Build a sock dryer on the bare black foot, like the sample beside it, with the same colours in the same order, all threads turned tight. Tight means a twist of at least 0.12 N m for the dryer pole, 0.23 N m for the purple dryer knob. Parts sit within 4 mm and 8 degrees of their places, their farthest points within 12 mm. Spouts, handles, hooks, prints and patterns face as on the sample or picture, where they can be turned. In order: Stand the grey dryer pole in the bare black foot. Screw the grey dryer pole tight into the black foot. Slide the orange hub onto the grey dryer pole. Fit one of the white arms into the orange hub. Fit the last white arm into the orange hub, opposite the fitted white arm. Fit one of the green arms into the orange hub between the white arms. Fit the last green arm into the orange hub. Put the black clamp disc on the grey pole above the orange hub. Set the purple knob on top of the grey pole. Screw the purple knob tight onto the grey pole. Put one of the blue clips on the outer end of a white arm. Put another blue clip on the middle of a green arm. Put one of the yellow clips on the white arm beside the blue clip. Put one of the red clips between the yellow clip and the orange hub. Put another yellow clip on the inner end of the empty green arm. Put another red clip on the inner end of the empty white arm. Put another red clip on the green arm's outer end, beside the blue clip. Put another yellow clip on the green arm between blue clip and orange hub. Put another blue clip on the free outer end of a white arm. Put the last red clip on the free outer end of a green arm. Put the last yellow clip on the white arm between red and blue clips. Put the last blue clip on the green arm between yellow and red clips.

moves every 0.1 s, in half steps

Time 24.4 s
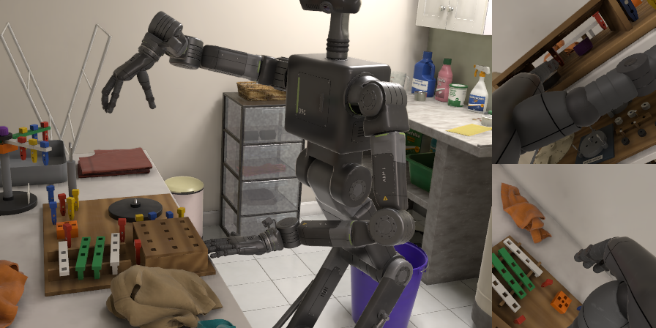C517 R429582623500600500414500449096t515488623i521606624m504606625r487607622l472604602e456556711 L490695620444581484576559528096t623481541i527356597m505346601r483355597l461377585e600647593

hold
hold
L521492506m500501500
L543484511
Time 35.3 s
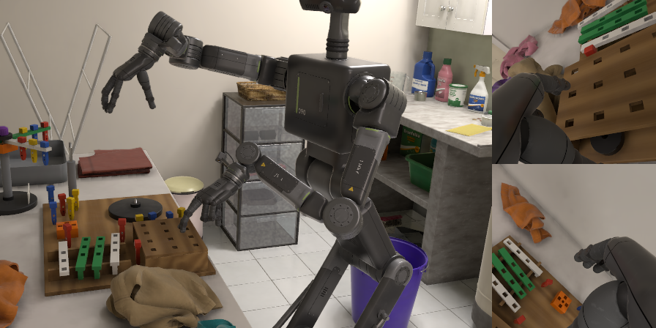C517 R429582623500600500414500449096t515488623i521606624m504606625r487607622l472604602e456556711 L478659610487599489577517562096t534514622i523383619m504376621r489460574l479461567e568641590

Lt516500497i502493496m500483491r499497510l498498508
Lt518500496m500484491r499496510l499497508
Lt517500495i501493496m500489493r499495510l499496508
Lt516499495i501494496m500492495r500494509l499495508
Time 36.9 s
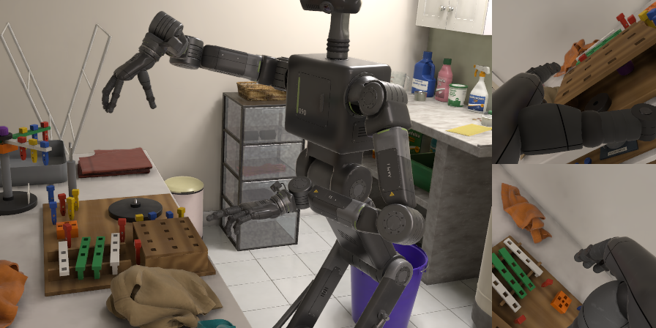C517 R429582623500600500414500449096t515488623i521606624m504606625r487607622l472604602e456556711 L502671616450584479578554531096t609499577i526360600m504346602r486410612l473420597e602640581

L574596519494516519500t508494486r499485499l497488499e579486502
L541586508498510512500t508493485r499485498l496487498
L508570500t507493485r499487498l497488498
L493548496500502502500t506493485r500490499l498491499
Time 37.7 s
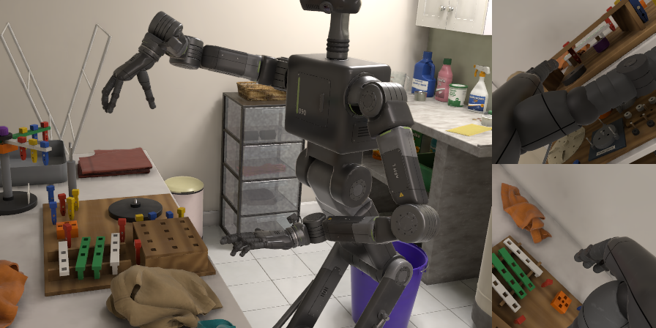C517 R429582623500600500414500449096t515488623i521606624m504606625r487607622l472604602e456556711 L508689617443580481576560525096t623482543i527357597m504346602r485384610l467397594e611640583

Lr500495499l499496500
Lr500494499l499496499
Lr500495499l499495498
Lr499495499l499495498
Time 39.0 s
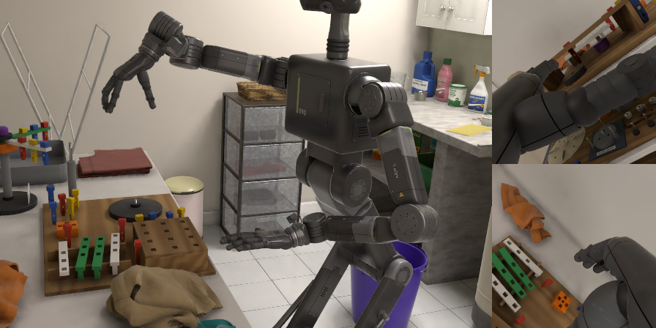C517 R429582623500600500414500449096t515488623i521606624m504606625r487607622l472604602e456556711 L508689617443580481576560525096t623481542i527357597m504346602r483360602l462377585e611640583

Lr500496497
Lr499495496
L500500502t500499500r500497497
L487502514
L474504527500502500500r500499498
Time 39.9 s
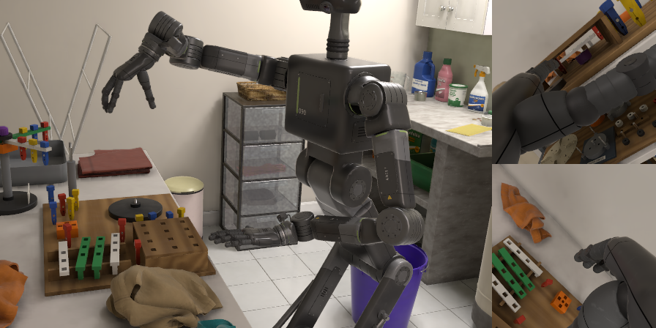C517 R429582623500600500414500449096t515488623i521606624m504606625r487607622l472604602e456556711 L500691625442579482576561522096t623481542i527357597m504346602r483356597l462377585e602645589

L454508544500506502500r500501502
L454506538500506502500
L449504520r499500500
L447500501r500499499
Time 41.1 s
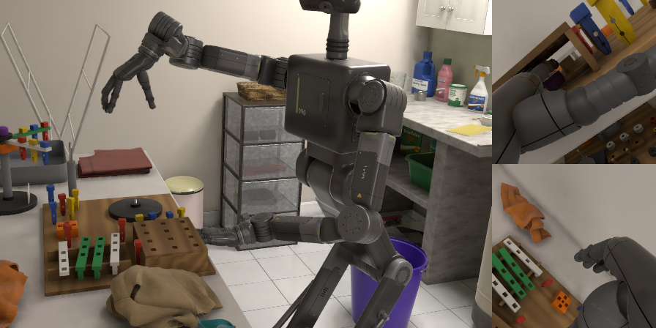C517 R429582623500600500414500449096t515488623i521606624m504606625r487607622l472604602e456556711 L470693628441579484576561520096t623481542i527357597m504346602r483355598l462377585e580648597

L471498490
L471498490
L473496491
L477498493
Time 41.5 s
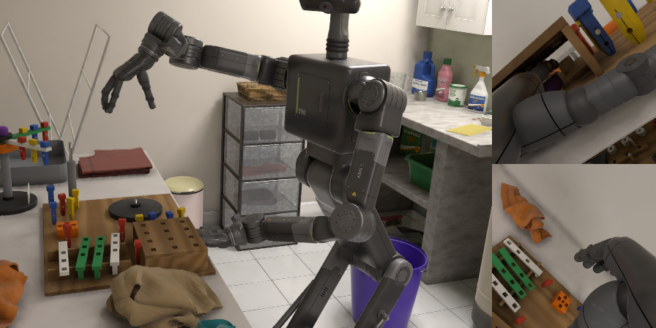C517 R429582623500600500414500449096t515488623i521606624m504606625r487607622l472604602e456556711 L463693626441579484576561520096t623481542i527357597m504346602r483355598l462377585e575647598

L485496495
L495498497
hold
hold
Li499503504m500504505r500504504
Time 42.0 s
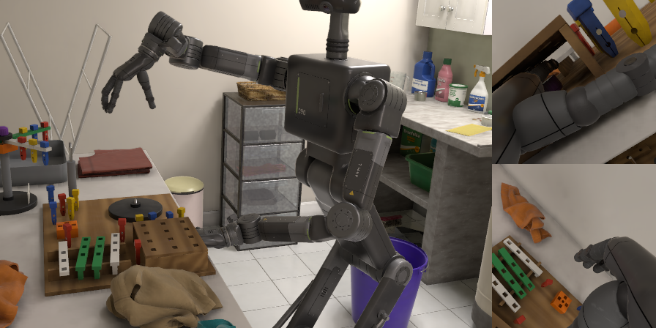C517 R429582623500600500414500449096t515488623i521606624m504606625r487607622l472604602e456556711 L461693625441579484576561520096t623481542i527357597m504346602r483355598l462377585e574647598

Li499503503m500505506r501505505
Li499504505m500505506r501505505
Li499504505m500502502r501505505
Lr501505505
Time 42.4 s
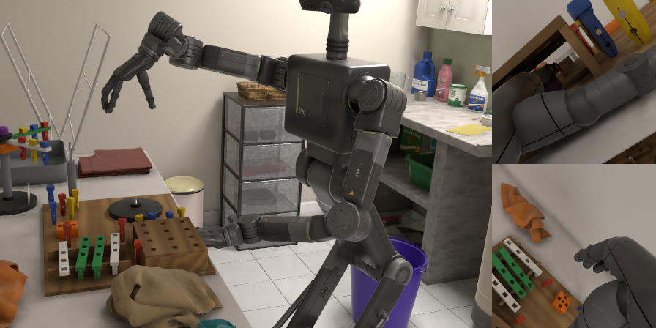C517 R429582623500600500414500449096t515488623i521606624m504606625r487607622l472604602e456556711 L461693625441579484576561520096t623481542i526360601m504351608r483361603l462377585e574647598

Li499505505m500498498r501505504
Li499505505m500500499
Lr501504503
Lm500501501r501504503
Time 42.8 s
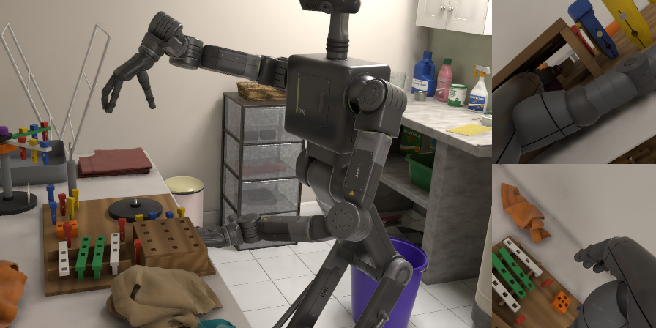C517 R429582623500600500414500449096t515488623i521606624m504606625r487607622l472604602e456556711 L461692625440579484576562520096t623481542i526363604m504352607r484366608l462377585e574647598

Lm500504503r501504503
Lm500504503r501502502
Lm500502502
Lm500502502r501501501
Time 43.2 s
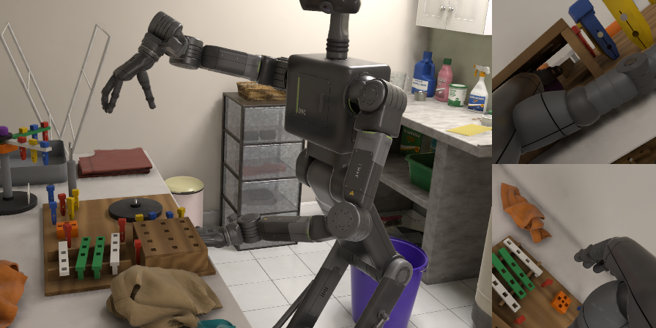C517 R429582623500600500414500449096t515488623i521606624m504606625r487607622l472604602e456556711 L461692625440578484576562520096t623481542i526363605m504355610r484367609l462377585e574647598

L508504502r501500500
L518504504m500501501r501499499e507500493
L525506507r502498499
L531506506m499500500
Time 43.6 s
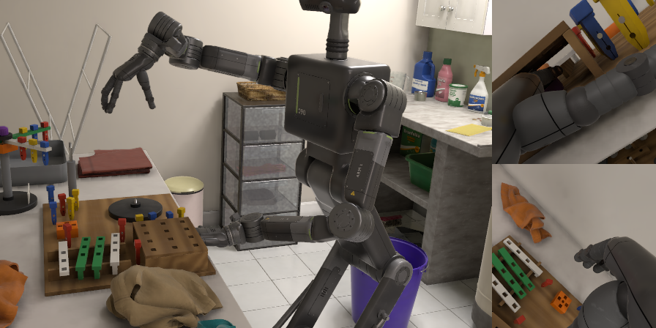C517 R429582623500600500414500449096t515488623i521606624m504606625r487607622l472604602e456556711 L463692626440578484576562520096t623481542i526364605m505353608r484364606l462377585e575647597

L533508509m499501501r501501501
L533510509r501501500
L531510508503500496500i499501501m500503503r501500500
L531510508r501502501
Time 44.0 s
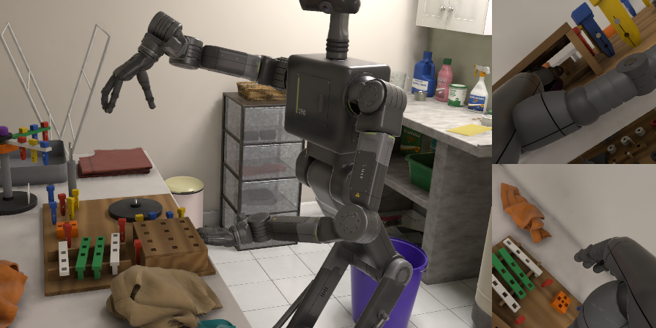C517 R429582623500600500414500449096t515488623i521606624m504606625r487607622l472604602e456556711 L468692627440578484576562520096t623481542i527364606m503346602r484363605l462377585e579648597

L527510506i500500499m500507507r501504503
L519508506i500500499m498509509r502505504
Li500499499r503505504
Li499497497m497506506r504505504
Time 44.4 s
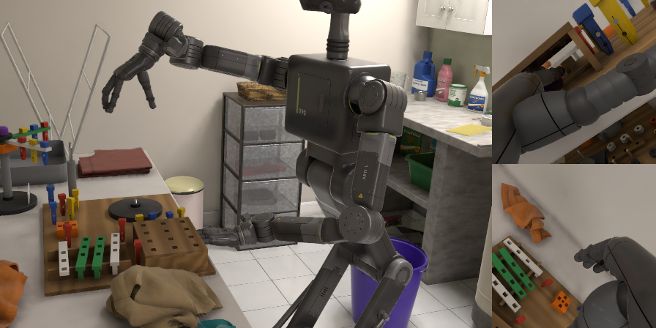C517 R429582623500600500414500449096t515488623i521606624m504606625r487607622l472604602e456556711 L471693628440578484576562520096t623481542i528365607m502345600r483365607l462377585e581648597

Li500497497r505505504
L504506501m496506507
L506506501i501498498m496507508r505506504
L511506504501502496500r505506505
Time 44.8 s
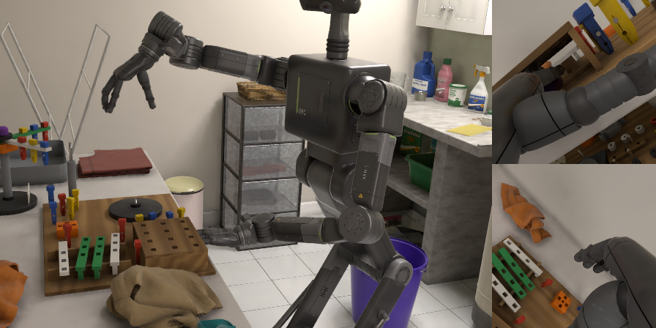C517 R429582623500600500414500449096t515488623i521606624m504606625r487607622l472604602e456556711 L471693628440578484575562520096t623481542i529364605m499345599r483366608l462377585e581648597

L517508507i498505504m498505505r505504503
L520508510m499504505
L518508510501502494500i497503503m500503504
L513506507i499496497m501503504r504503502
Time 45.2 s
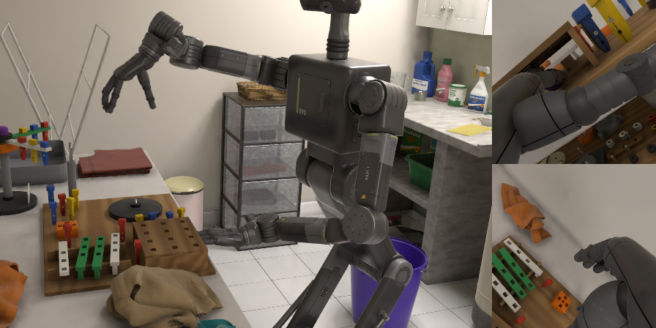C517 R429582623500600500414500449096t515488623i521606624m504606625r487607622l472604602e456556711 L474693629440579484576562520096t623481542i527371611m498345599r484367609l462377585e584648597

Li500498499m501504505r503502501
Lr502500500
Lm501504505
Lm501504505
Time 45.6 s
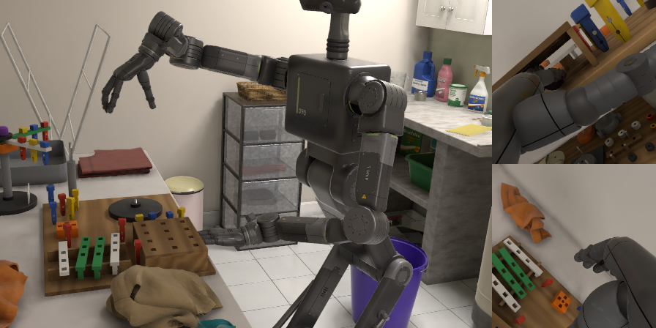C517 R429582623500600500414500449096t515488623i521606624m504606625r487607622l472604602e456556711 L475693629441579484577561520096t623481542i527369610m500344598r485367609l462377585e584649597

Lr502500500
Lm501504505
L504504503
L509504504m502504505r501500500
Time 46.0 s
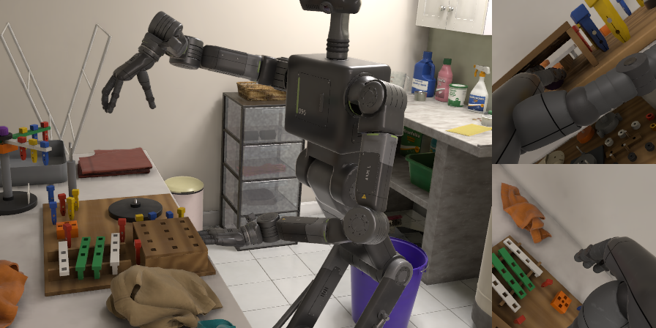C517 R429582623500600500414500449096t515488623i521606624m504606625r487607622l472604602e456556711 L475694629441579484577561520096t623481542i527369610m501343598r485367608l462377585e584649597

L515502505e506498493
L517502507m501504505r503503502
L517502507
L517502507
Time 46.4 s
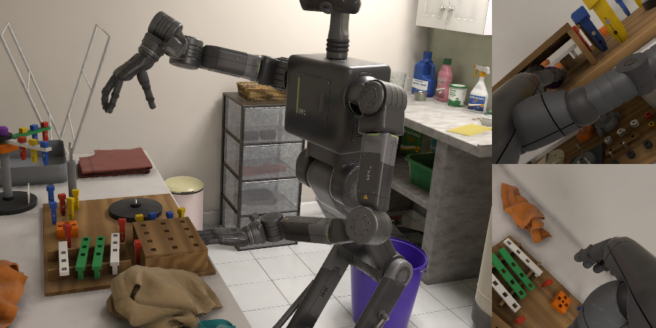C517 R429582623500600500414500449096t515488623i521606624m504606625r487607622l472604602e456556711 L478693630441579485577561520096t623481542i527369610m501343597r488369610l462377585e586648596

L517502507m502504505r501501501
L517502507
L513504505m502503504
hold
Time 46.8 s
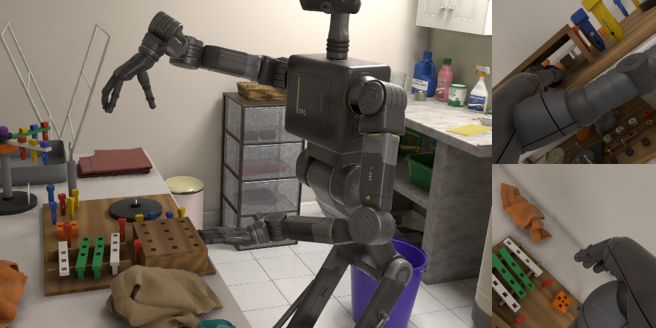C517 R429582623500600500414500449096t515488623i521606624m504606625r487607622l472604602e456556711 L480694632441579485577561520096t623481542i527369610m502343597r488370611l462377585e588649596

hold
L502500500
Lm501503504
hold
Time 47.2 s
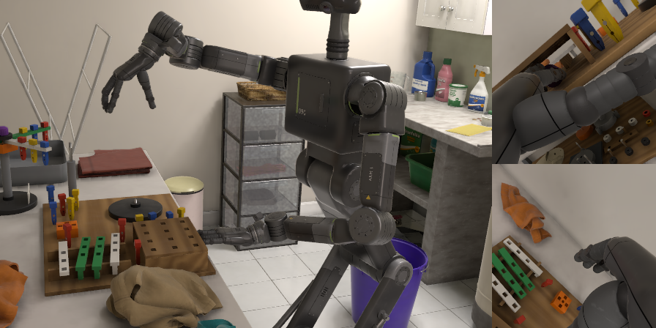C517 R429582623500600500414500449096t515488623i521606624m504606625r487607622l472604602e456556711 L481694632441579485577561519096t623481542i527369610m503342597r488370611l462377585e588649596

L508500502502500500500m501503504
L514500503m501503504
L515498505
L515498505m501502503
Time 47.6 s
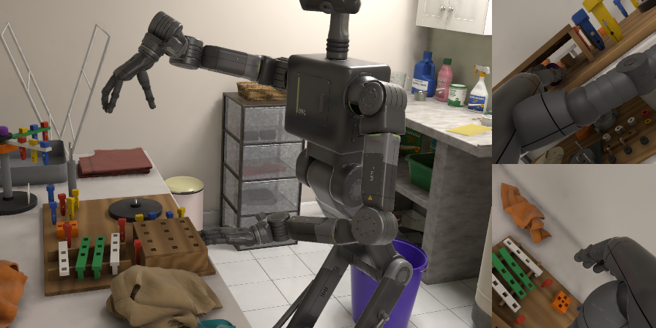C517 R429582623500600500414500449096t515488623i521606624m504606625r487607622l472604602e456556711 L483694632441579485577561520096t623481542i527369610m504344599r488370611l462377585e589649596

L515498505500498500500m501502502
L516498503
L510496502
hold
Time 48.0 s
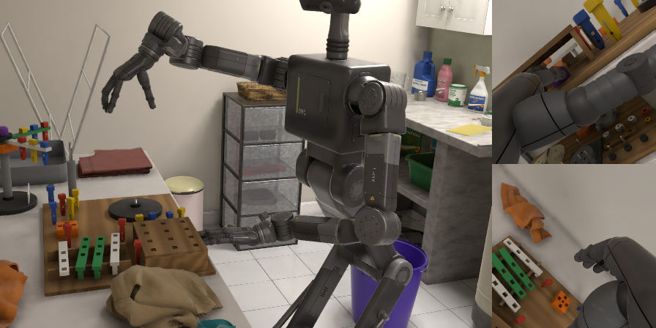C517 R429582623500600500414500449096t515488623i521606624m504606625r487607622l472604602e456556711 L485694633441579485577561521096t623481542i527369610m505346601r488370611l462377585e591649596

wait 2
Li498498498m499501501r496494496
hold
Li499498498m500500501r496495496
Li500497497r498495496
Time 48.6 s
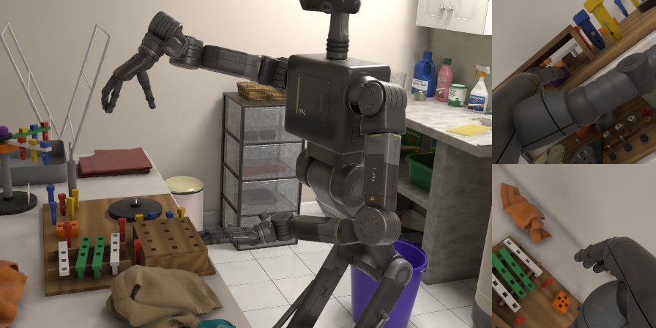C517 R429582623500600500414500449096t515488623i521606624m504606625r487607622l472604602e456556711 L485694633441579485577561521096t623481542i525368608m504347602r485364607l462377585e591649596

Li501497497r499496496
Li501496497m500498498
Li501496496r499498498
Lr499498498
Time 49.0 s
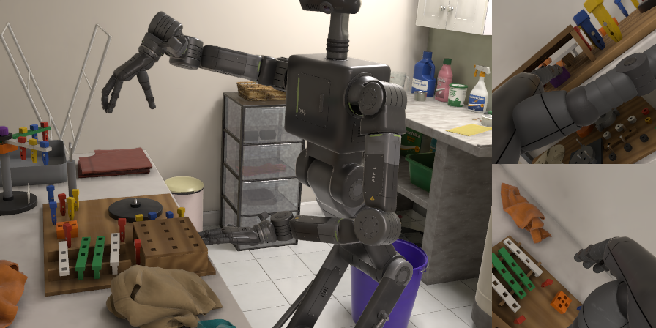C517 R429582623500600500414500449096t515488623i521606624m504606625r487607622l472604602e456556711 L485694633441579485577561521096t623481542i526362604m504346601r483362605l462377585e591649596

Li500498498m500498497
Li500498498r500498498
Li500498498
Li500498498r500498498
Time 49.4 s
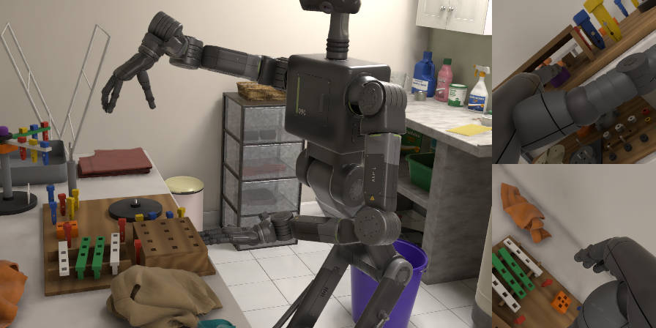C517 R429582623500600500414500449096t515488623i521606624m504606625r487607622l472604602e456556711 L485694633441579485577561521096t623481542i526361602m504346602r483358601l462377585e591649596

Lm500498497r500498498
L501496504i500497497m500497496r500497497
L500490510503502496500i500497497m500497496
L496488511505502495500r500497497
L491488506505500495500i500498497m500498497
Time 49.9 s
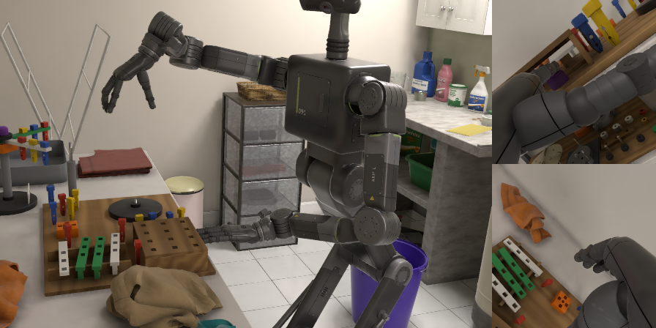C517 R429582623500600500414500449096t515488623i521606624m504606625r487607622l472604602e456556711 L485692634442581487578559521096t623481542i526358599m504345600r483356598l462377585e591649596

L485492501i500498497m500498497r500498497
L480496496
L477498493i501500500r500501500
L477498493i500501501r500501501e478496496
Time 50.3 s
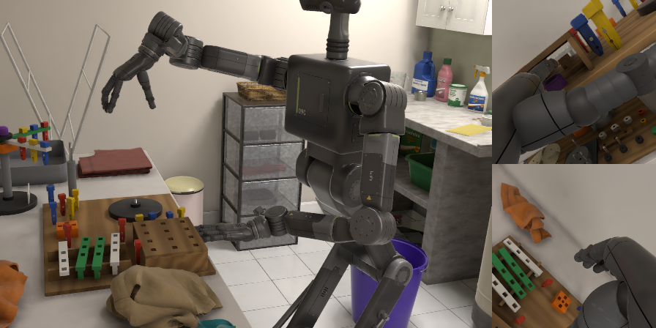C517 R429582623500600500414500449096t515488623i521606624m504606625r487607622l472604602e456556711 L482692634443581487579558522096t623481542i527356596m504345600r482354596l462377585e588649597

L479498494r500501501
L479498492
L485498495
L493496496
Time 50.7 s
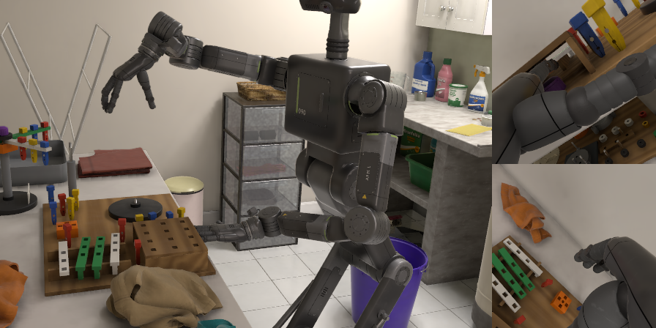C517 R429582623500600500414500449096t515488623i521606624m504606625r487607622l472604602e456556711 L476692632444582487579558522096t623481542i527357597m504345600r483355597l462377585e584648597

hold
hold
hold
Lm500501501
Lm500505506
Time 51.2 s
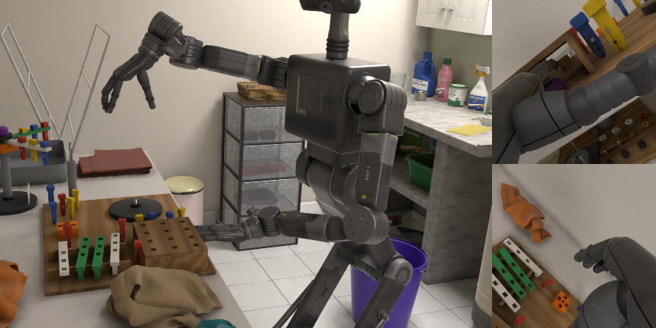C517 R429582623500600500414500449096t515488623i521606624m504606625r487607622l472604602e456556711 L476692632443582487579558522096t623481542i527357597m504347602r483355597l462377585e584648597

hold
hold
hold
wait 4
L507500504
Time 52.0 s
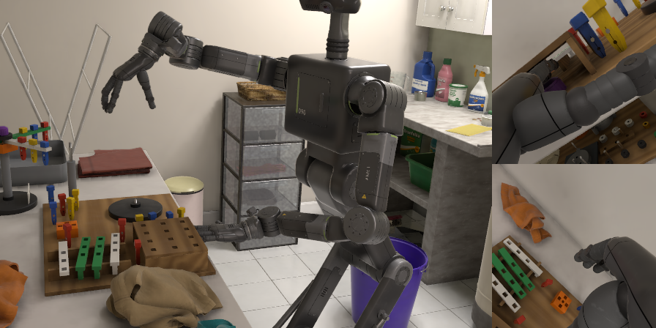C517 R429582623500600500414500449096t515488623i521606624m504606625r487607622l472604602e456556711 L476692632443581487579558522096t623481542i527357597m504351607r483355597l462377585e584648597

L511500504500500498500
L515500505
L514498503m499497497
L510500502
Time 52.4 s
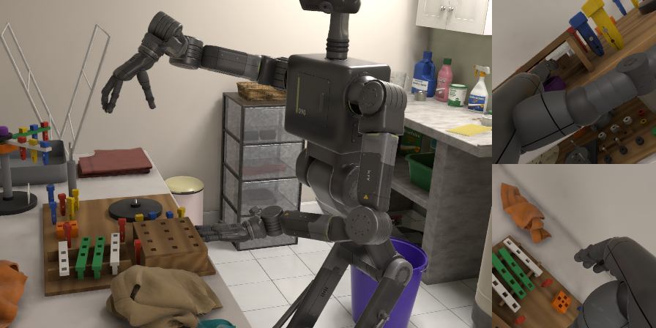C517 R429582623500600500414500449096t515488623i521606624m504606625r487607622l472604602e456556711 L479692633444582488579557522096t623481542i527357597m504349605r483355597l462377585e586649597

hold
hold
hold
L525496509
L550494516
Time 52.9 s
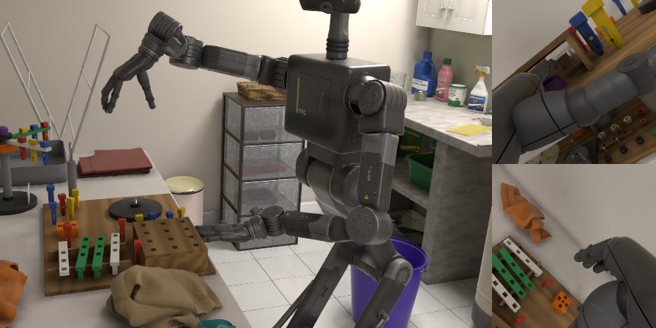C517 R429582623500600500414500449096t515488623i521606624m504606625r487607622l472604602e456556711 L480692633444582488579557522096t623481542i527357597m503348604r483355597l462377585e587649597

L571490521e548498493
L576480517500500498500e552494486
L559458490503498495500e543486470
L533432456506496491500e530476451
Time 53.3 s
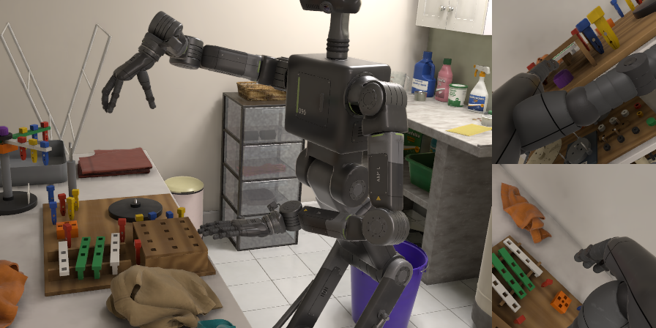C517 R429582623500600500414500449096t515488623i521606624m504606625r487607622l472604602e456556711 L494688636446583488580556523096t623481542i527357597m503348604r483355597l462377585e597648594

L514410429507494487500e515466434
L507400416507494485500e505456424
L506398409507494485500e498450420
L507398405507492483500e494442419
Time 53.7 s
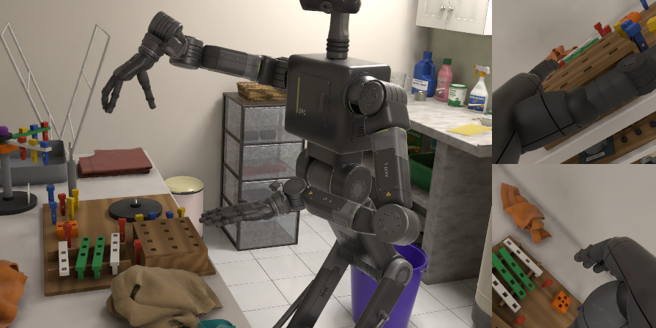C517 R429582623500600500414500449096t515488623i521606624m504606625r487607622l472604602e456556711 L496669619454588490584546529096t623481542i527357597m503348604r483355597l462377585e599639579

L507402404507492483500e492434421
L506404399506492483500
L507414395506492481500
L508418391508492479500
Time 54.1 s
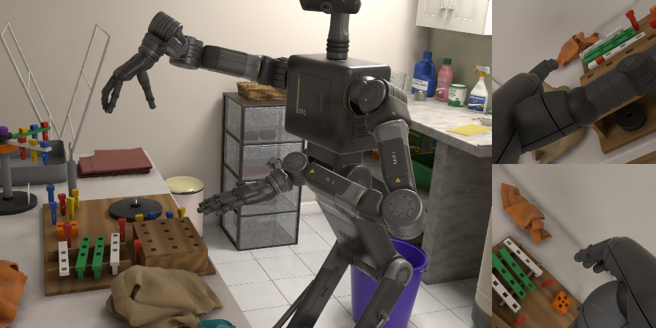C517 R429582623500600500414500449096t515488623i521606624m504606625r487607622l472604602e456556711 L498650598466594492587534536096t623481542i527357597m503348604r483355597l462377585e598625563

L510420392508492479500
L510420392508490481500
L507416395506490481500e507416456
L507410397506490481500
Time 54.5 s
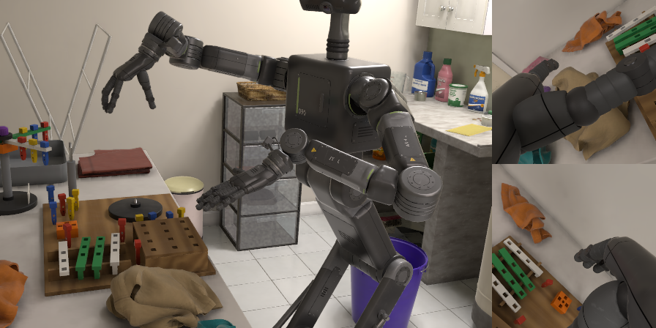C517 R429582622500600500414500449096t515488623i521606624m504606625r487607622l472604602e456556711 L499634576480598495588520543096t623481542i527357597m503348604r483355597l462377585e600607552

L506404401506492481500
L507406405506492481500
L506404409506492483500
L507408416503492484500
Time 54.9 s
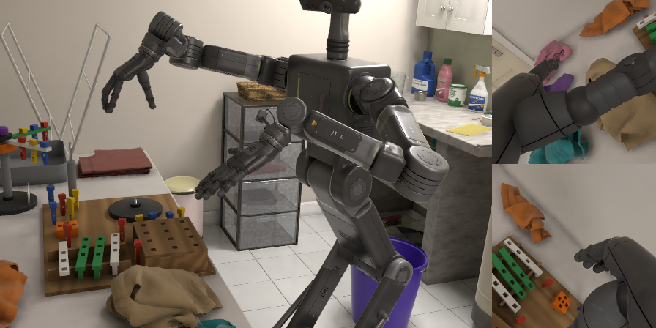C517 R429582622500600500414500449096t515488623i521606624m504606625r487607622l472604602e456556711 L501615556493600499587506549096t623481542i527357597m503348604r483355597l462377585e597595548

L505426436502494488500
L505446456502496492500
L502470480501498496500
hold
